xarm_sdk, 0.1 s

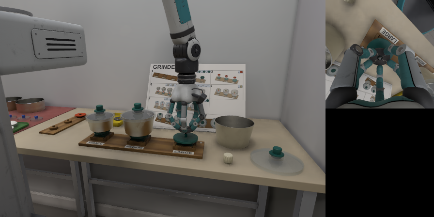R 446 -282 89, 0 -1 -100, 31 95 0, 39, tips 0 -27 145, 28 -10 146, 16 23 145, -16 22 145, -27 -9 146. Base. Camera -237 -368 346, 93 23 -27, 24 -97 -1
arm.set_servo_cartesian([446.2, -282.3, 89.4, -179.7, 0.1, 161.8])
arm.set_gripper_position(207)
arm.move_thumb(0.0, -27.0, 145.2)
arm.move_index(28.0, -9.5, 145.7)
arm.move_middle(16.4, 22.5, 145.5)
arm.move_ring(-15.8, 21.8, 145.2)
arm.move_little(-26.6, -8.7, 145.7)
base.move(0.0, 0.0, 0.0)

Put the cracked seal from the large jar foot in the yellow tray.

arm.set_servo_cartesian([447.8, -280.5, 119.0, -179.7, 0.0, 160.5])
arm.set_gripper_position(127)
arm.move_thumb(0.0, -26.1, 144.7)
arm.move_index(22.7, -7.6, 143.8)
arm.move_middle(13.9, 18.8, 143.8)
arm.move_ring(-13.2, 18.3, 143.6)
arm.move_little(-20.8, -6.6, 143.6)
base.move(0.0, 0.2, 0.0)
